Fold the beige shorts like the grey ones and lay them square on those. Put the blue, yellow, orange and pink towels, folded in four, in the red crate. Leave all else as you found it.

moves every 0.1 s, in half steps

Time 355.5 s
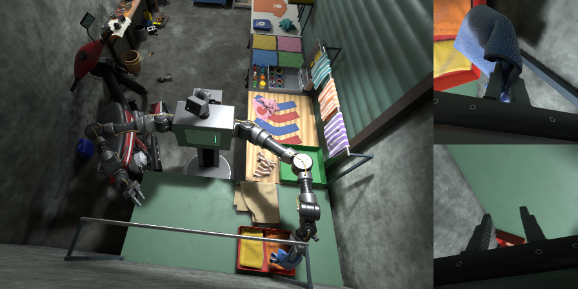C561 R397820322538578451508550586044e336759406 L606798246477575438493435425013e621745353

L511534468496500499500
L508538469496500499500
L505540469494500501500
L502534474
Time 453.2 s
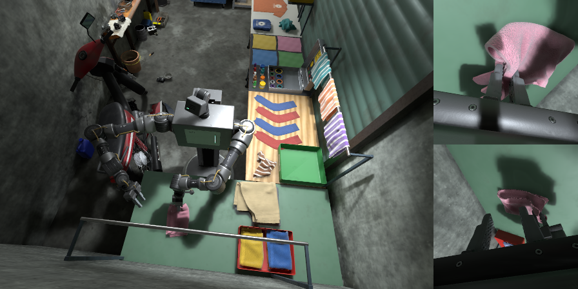C561 R399820320539579452507550586043e336758404 L448861319489587451512453413012e510780338

L509454484512500501500e517444483
L507452480507500500500e515448486
L504468488
hold
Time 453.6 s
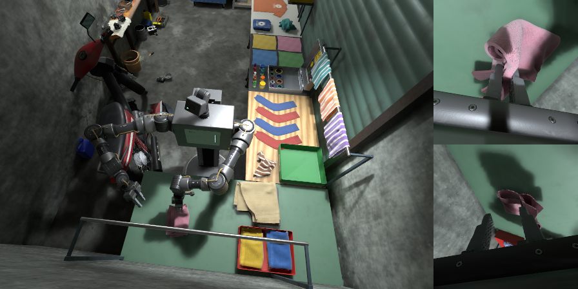C561 R399820320539579452507550586043e336758404 L449853316489589457512458410012e513770336

hold
hold
hold
hold
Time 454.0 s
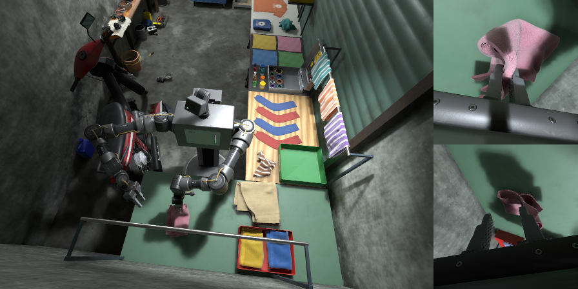C561 R399820320539579452507550586043e336758404 L450853316489589457512458410012e513770336

hold
hold
hold
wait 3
Re501500498 L504472488502500501500e502464497
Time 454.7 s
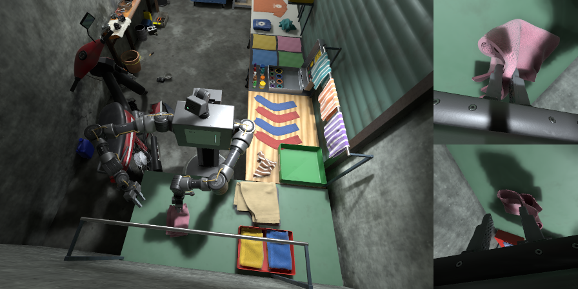C561 R399820320539579452507550586043e336758404 L450853316489589457512458410012e513770336

L504446478e508438496
L506430475e510428497
L507430480503500500500e510430500
L509432487e512434501
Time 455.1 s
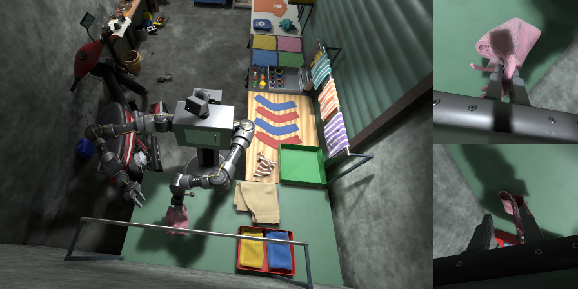C561 R399820320539579452507550586043e336758404 L451838311488590458513459410012e515757335

L510432493e512432504
L514434498e515432506
L518434499e518438506
L520434503e522440506
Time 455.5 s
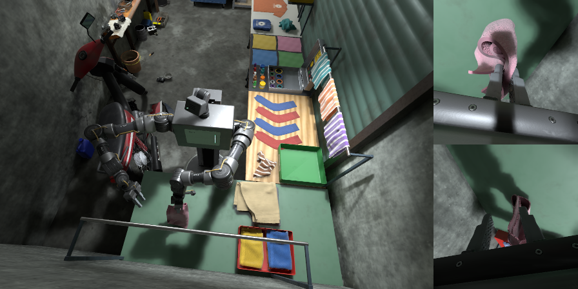C561 R398820320539579452507550586043e336758404 L454825311488590458512459409012e518743336

L520436503e522434511
L519446504e519442511
L515462503
L508480503
